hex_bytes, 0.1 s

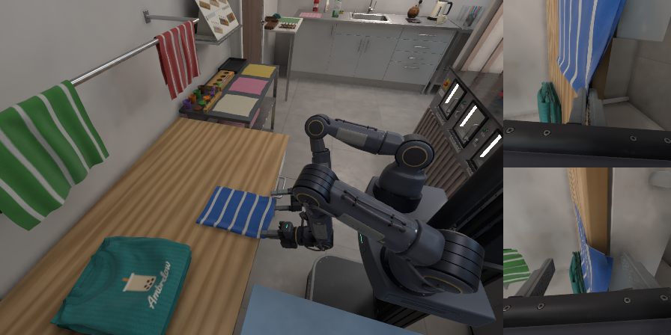R 102 821 638, -99 14 4, 14 99 -4, 92. L 53 818 472, -89 37 26, 36 93 -11, 3. Base. Camera 1650, 0 69 72, 100 0 0

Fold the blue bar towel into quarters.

80180580080D7FF7FF85E800800800800800800FFF800800800
